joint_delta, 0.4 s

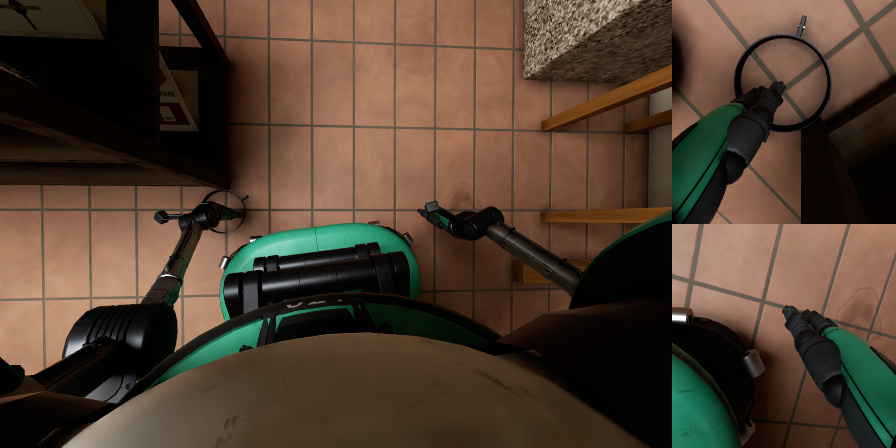R joints -9 44 -23 89 33 -42 50, 156 -308 210, -60 34 -72, 63 -36 -69, 30, tips 56 104 74, 27 143 97, 4 153 102, -17 145 98, -39 123 85. L joints 19 7 -5 45 21 -18 161, 376 272 109, 80 -10 -60, 59 -7 80, 30, tips 56 -104 74, 27 -144 97, 4 -153 102, -18 -143 100, -40 -122 85. Torso joints 18. Base. Head -8 62. Camera 249 -9 962, -2 -7 -100, -12 -99 7

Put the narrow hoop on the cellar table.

R500500500500500500500499t500500500i500500500m501500500r500500500l500500500 L416561465561623535448499t500500500i500500500m500500500r500497497 B500500500
